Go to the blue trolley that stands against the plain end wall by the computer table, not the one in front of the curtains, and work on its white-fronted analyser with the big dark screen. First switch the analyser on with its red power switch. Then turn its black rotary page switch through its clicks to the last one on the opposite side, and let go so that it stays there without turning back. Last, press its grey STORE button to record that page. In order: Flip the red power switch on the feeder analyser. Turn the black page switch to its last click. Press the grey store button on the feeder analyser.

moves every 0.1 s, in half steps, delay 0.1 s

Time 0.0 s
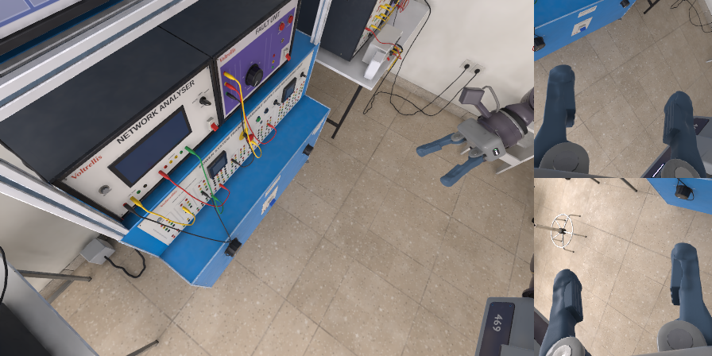C564 R587596306435570471498537593072e674584317 L541574231509568573596475512072e545568142

hold
B503502504
B511508514
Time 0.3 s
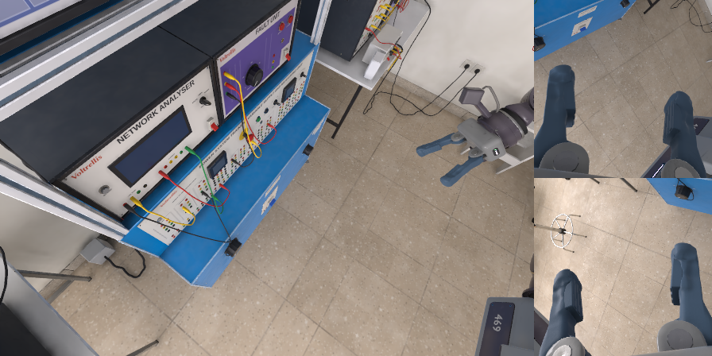C564 R587596306435570471498537593072e674584317 L541574231509568573596475512072e545568142

B523517527
B533525539
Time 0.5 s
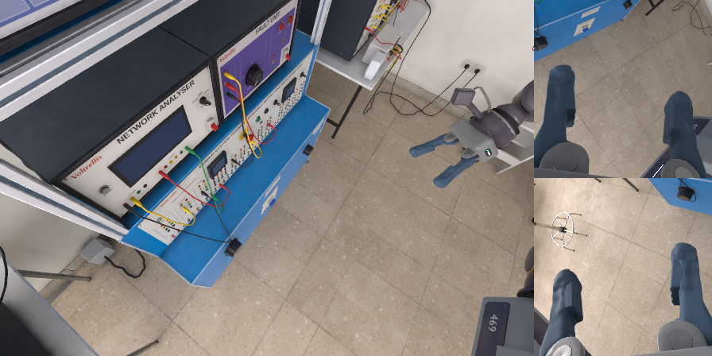C564 R581596304436570470496537593072e670584318 L537574229507568573596475514072e544568141

B540531548
B545536555
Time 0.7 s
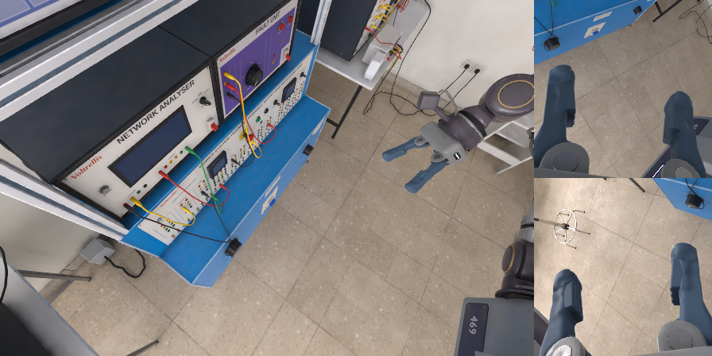C564 R565596300438570465490537593072e654584319 L526574222502568574595475521072e539568136

B547538558
B546537557
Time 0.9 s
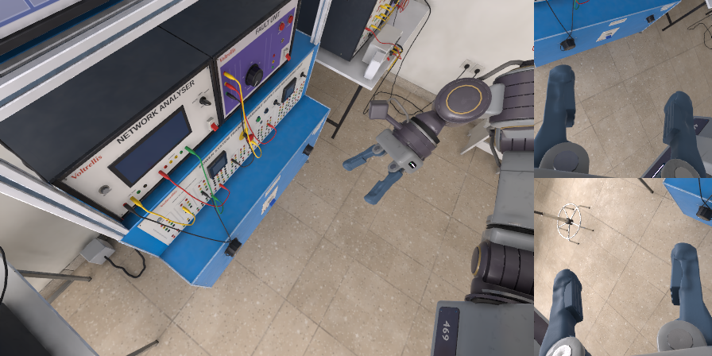C564 R544596294441570460482537591072e633584320 L512574212495568573592475529072e533568128

B543534553
B538530547
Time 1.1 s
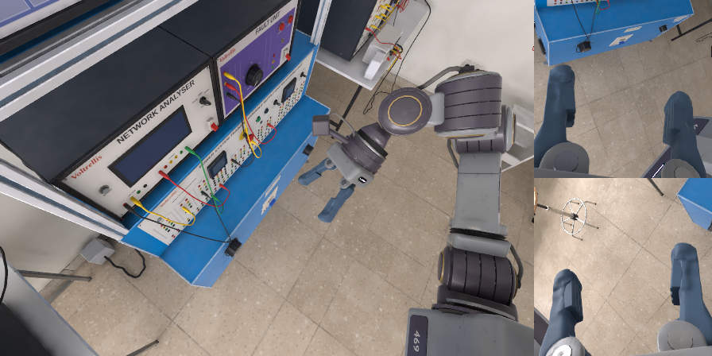C564 R523596285445570455474537589072e609584319 L499574201489568573590475537072e527568118

B530523537
B519515524
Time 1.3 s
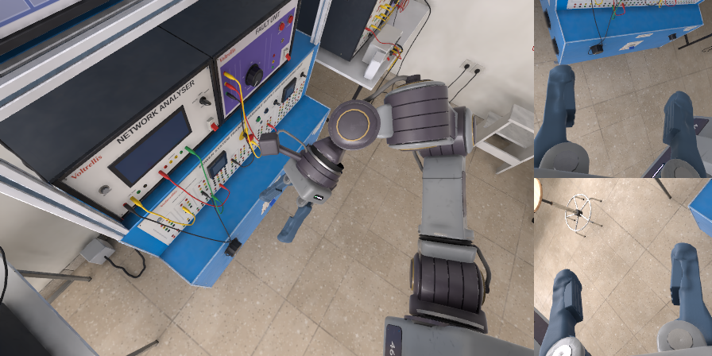C564 R508596277448570451468537587072e590584317 L489574191484568572587475543072e523568110

B508507511
hold
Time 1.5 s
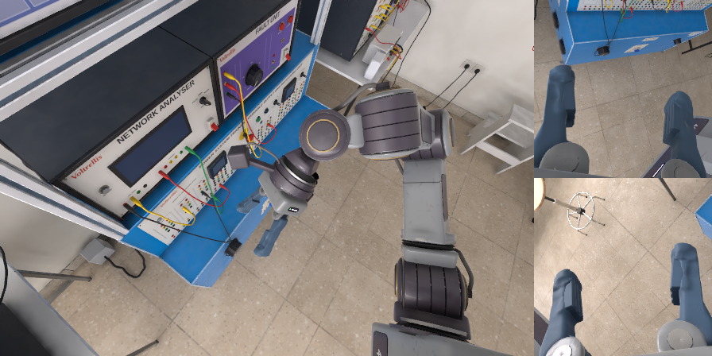C564 R501596273450570450465537586072e579584315 L485574187482568571585475545072e521568106

hold
hold
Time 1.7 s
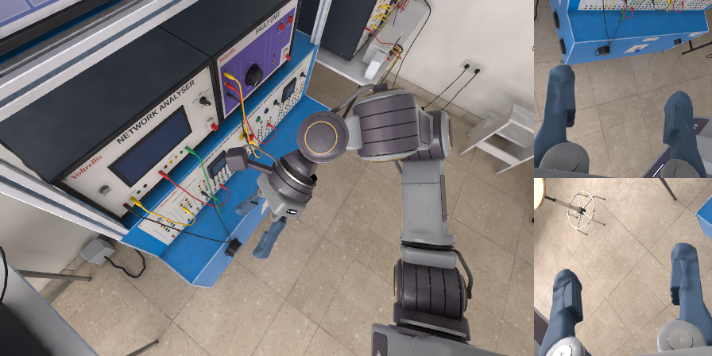C564 R502596273450570450465537586072e578584314 L486574187482568571585475546072e521568105

hold
hold
R498510526504510507500
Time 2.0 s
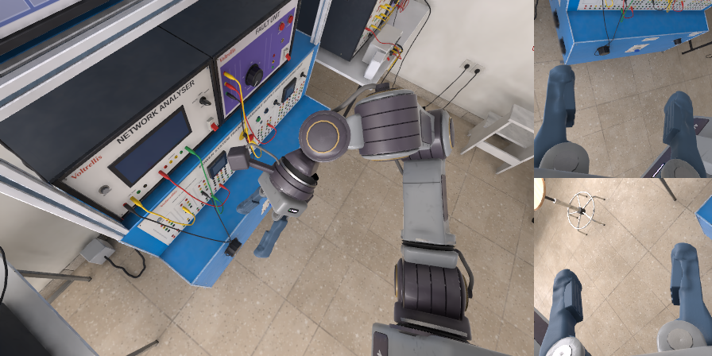C564 R502596273450570450465537586072e578584315 L486574187482568571585475546072e521568105

R496518552507518514500
R496526574512526519500
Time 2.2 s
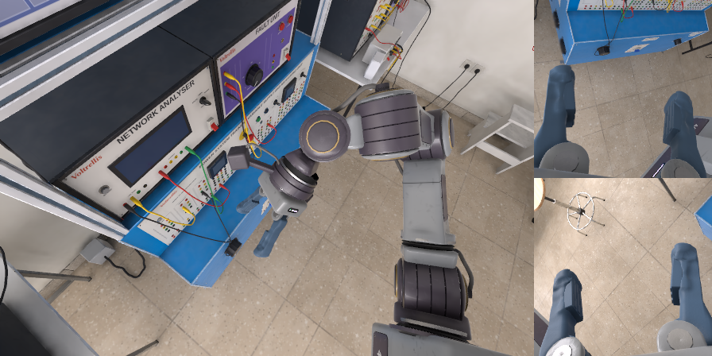C564 R502596274448570451466536587072e579585315 L486574187482568571585475546072e521568105

R495530584514530522500
R494534591515534524500
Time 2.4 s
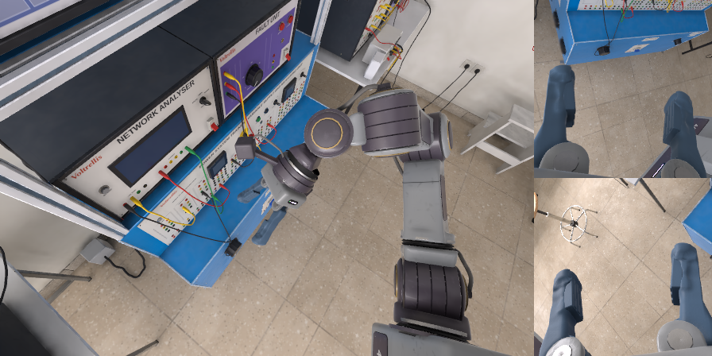C564 R501599280441568457470531590072e582589316 L486574187482568571585475546072e521568105

R495534593516536526500
R495534593516536526500
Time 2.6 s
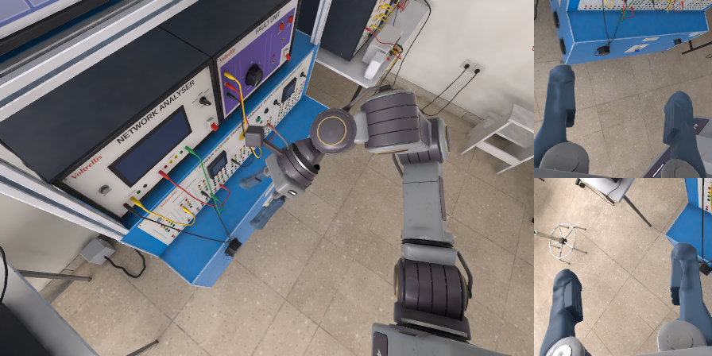C564 R501601288433565466477526594072e585594317 L486574187482568571585475546072e521568105

R495532593516536526500
R496532595516536526500
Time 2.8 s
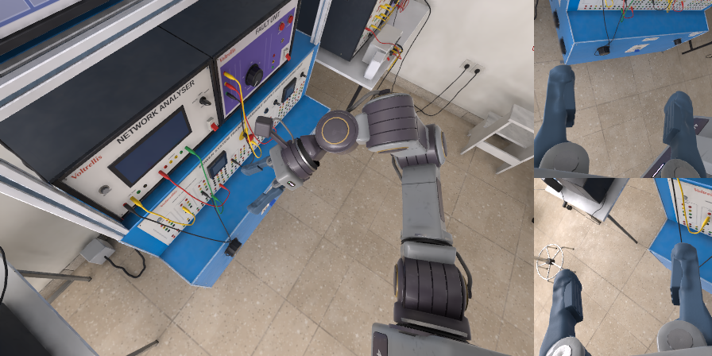C564 R500604296424561476485520597072e588600318 L486574187482568571585475546072e521568105

R496532595518536525500
R498532594517536523500e538560491
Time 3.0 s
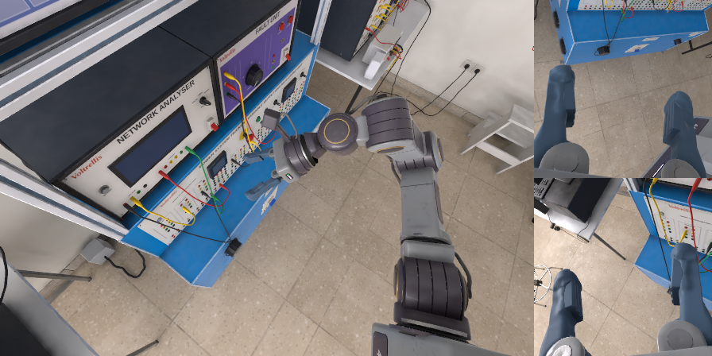C564 R500607304418556487494515599072e591606318 L486574187482568571585475546072e521568105

R499532596515536524500e538558487
R499532596516536526500
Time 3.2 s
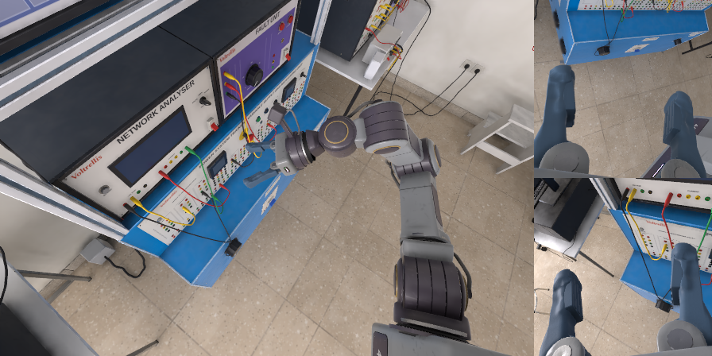C564 R499610312413550498503510599072e594611318 L486574187482568571585475546072e521568105

R499532596516536526500
R498532594516536526500
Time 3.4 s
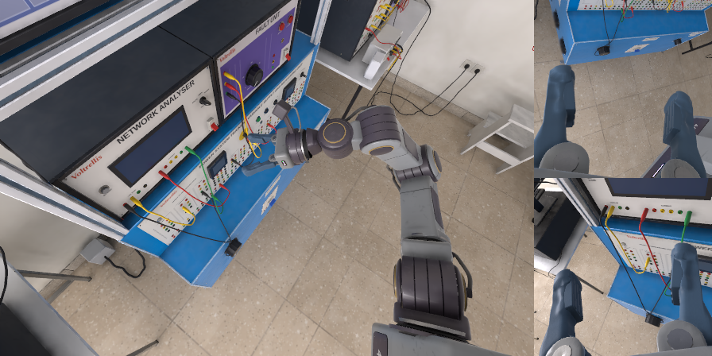C564 R499613321410543509513507599072e597616316 L486574187482568571585475546072e521568105

R499532596516536526500
R500530595516536526500
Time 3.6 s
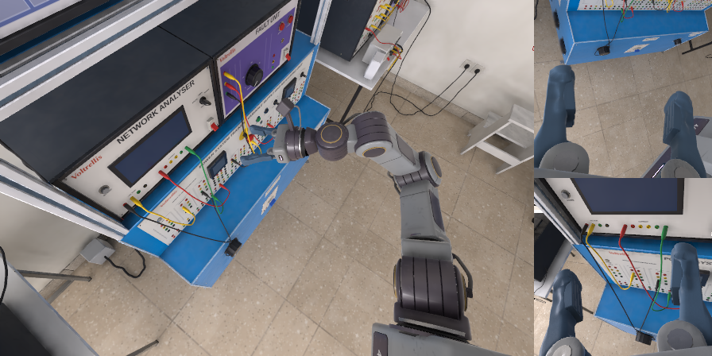C564 R498615329409536520523504597072e600621315 L486574187482568571585475546072e521568105

R502532594516536526500
R502532594516536526500
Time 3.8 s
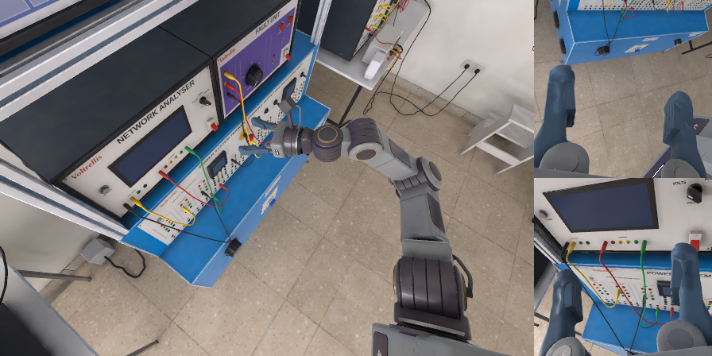C564 R498618337409528531532501595072e602625313 L486574187482568571585475546072e521568105

R502532594514534527500
R504530588514532527500
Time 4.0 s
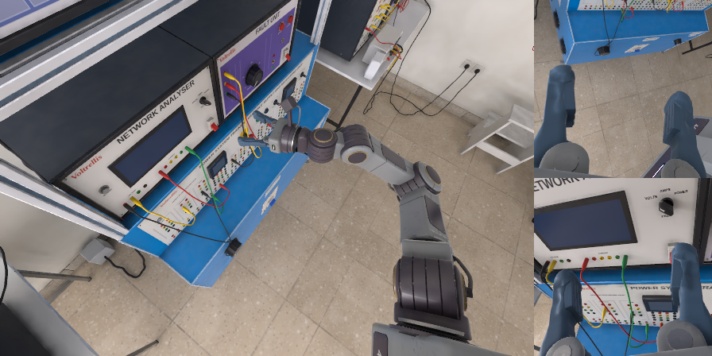C564 R498621345411520541542500591072e603628312 L486574187482568571585475546072e521568105

R505526579514530522500
R505518552510522515500
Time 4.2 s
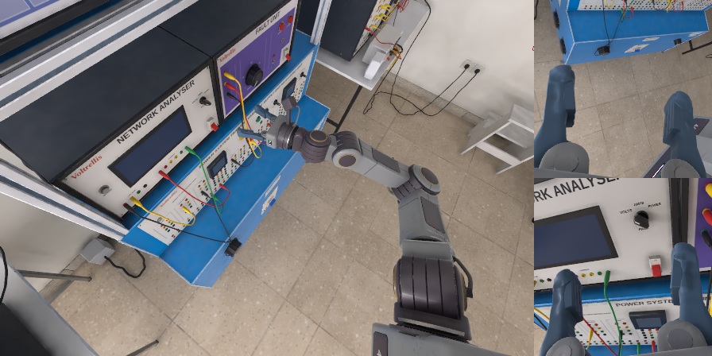C564 R498623353414511550550500586072e603630311 L486574187482568571585475546072e521568105

hold
hold
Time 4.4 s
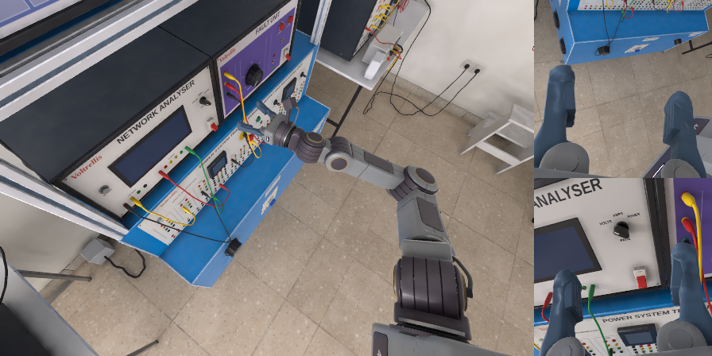C564 R498625359418505557557500582072e602630311 L486574187482568571585475546072e521568105

hold
hold
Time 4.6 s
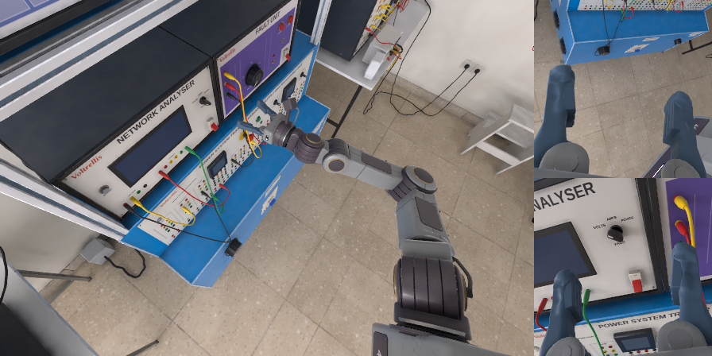C564 R498625359419504558558500581072e602631311 L486574187482568571585475546072e521568105

hold
Re503486505
R501500502e505472509
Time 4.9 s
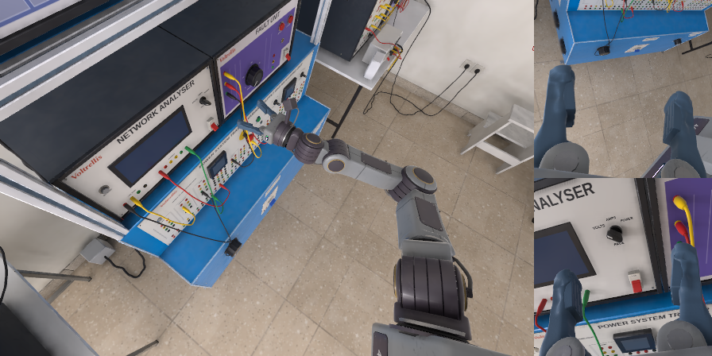C564 R498625360419503558558500581072e602631311 L486574187482568571585475546072e521568105

Re506462511
Re503462510
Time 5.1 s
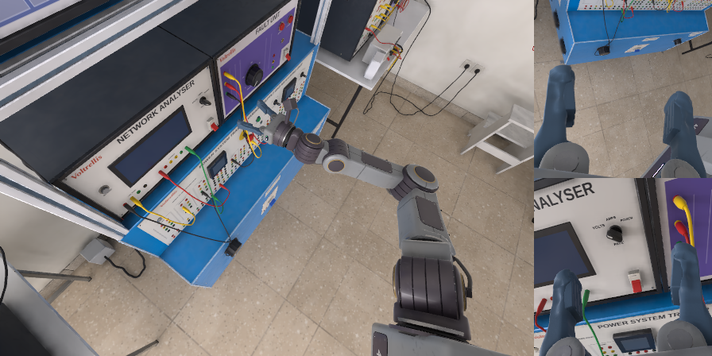C564 R499626360419504558558500581072e603629312 L486574187482568571585475546072e521568105

R494512501499500498460e497464511
R483540507498500496460e481468515
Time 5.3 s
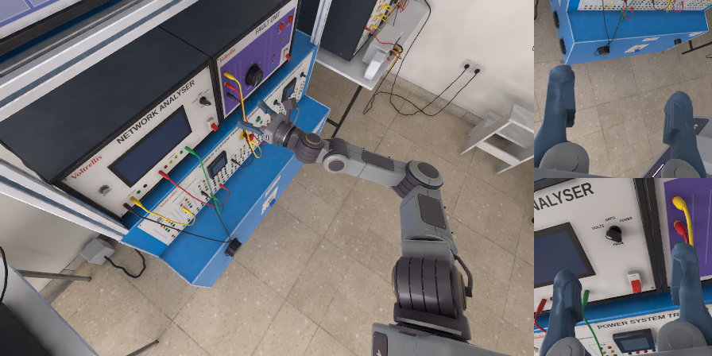C564 R499625360419503558558500581072e603625313 L486574187482568571585475546072e521568105

R471568513497500495460e460460523
R462592518494500494460e434448528
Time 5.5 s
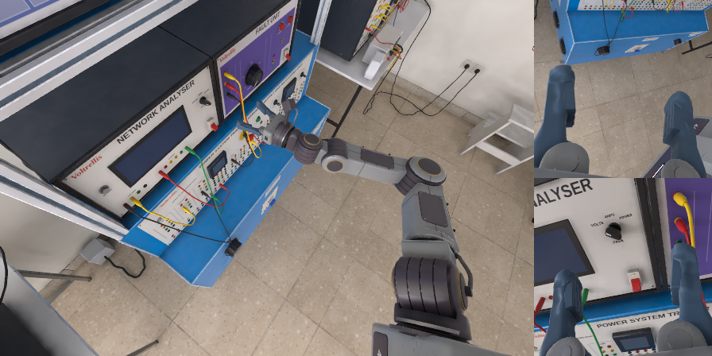C564 R498628360419505558558500581069e602622314 L486574187482568571585475546072e521568105

R458606520494500494460e401426532
R462606522496502493460
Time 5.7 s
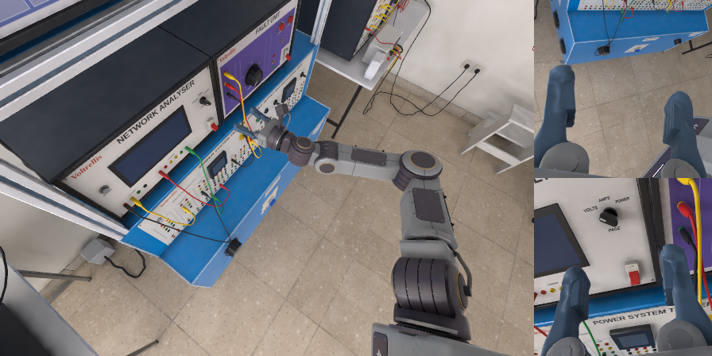C564 R494636362419507558558500581053e597618316 L486574187482568571585475546072e521568105

R463602524496500493460
R459600522496500493465
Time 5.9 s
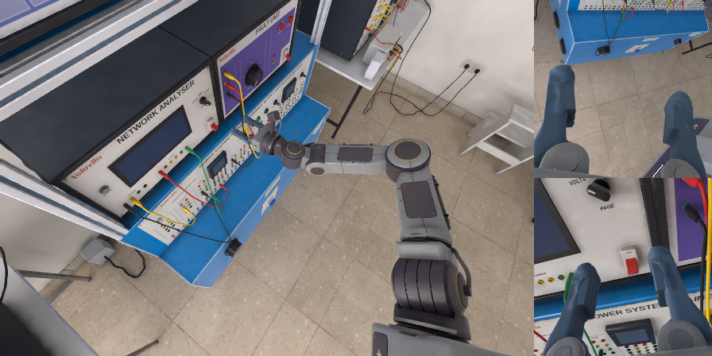C564 R491645364419509558558500581035e587611319 L486574187482568571585475546072e521568105

R457600518496500493500
R457598516494500494500
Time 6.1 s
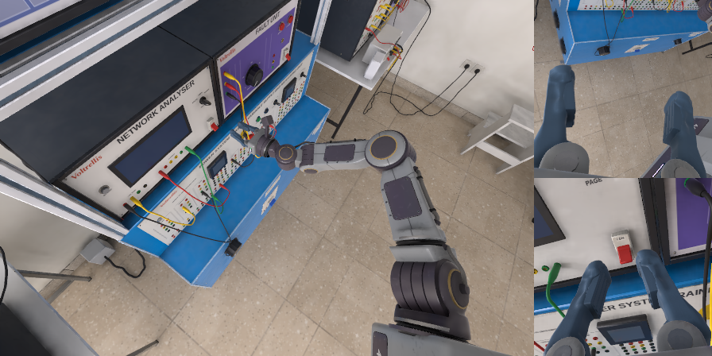C564 R488654366419511558558500581017e574607319 L486574187482568571585475546072e521568106

R456590519494500494500
R452576525494500494500
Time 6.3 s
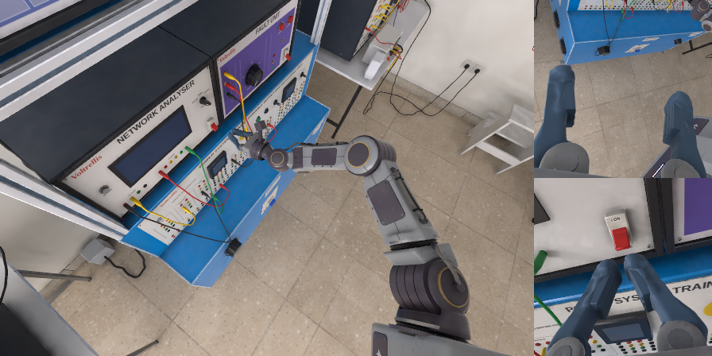C564 R484662368419513557558500582000e564610317 L486574187482568571585475546072e521568106

R450556529
R452532532498502496500
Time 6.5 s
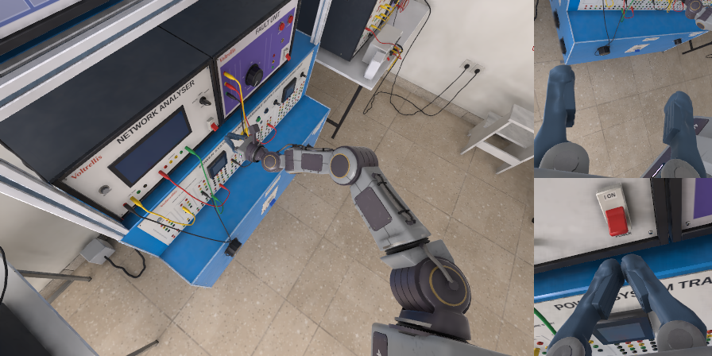C564 R479669370419515557557500582000e557616315 L486574187482568571585475546072e521568106

R460510530
R472490524499504498500
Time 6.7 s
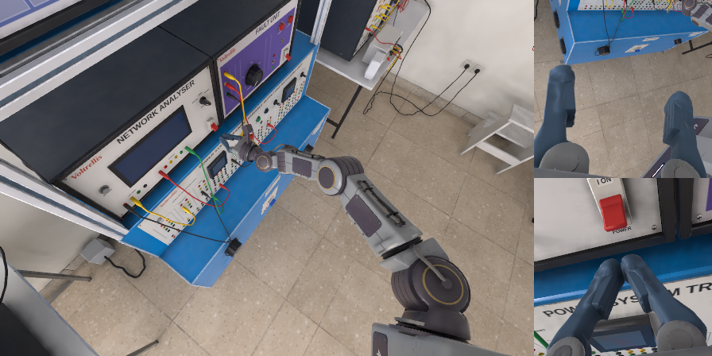C564 R475673372419517556557500582000e552623312 L486574187482568571585475546072e521568106

R483478516
R492470511
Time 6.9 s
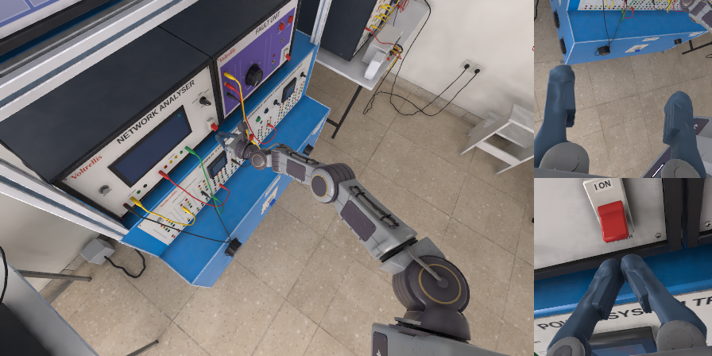C564 R471673374419517556557500582000e549626309 L486574187482568571585475546072e521568105

R497470506
R499466503
